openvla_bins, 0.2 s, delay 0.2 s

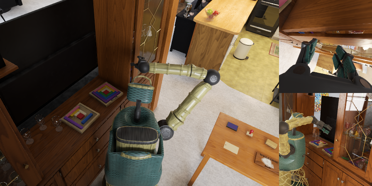R -5 -253 1696, -17 -30 94, 34 -91 -23, 60. Base. Camera 2307, 8 -71 -70

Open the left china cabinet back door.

127 137 137 128 128 128 136 128 128 128
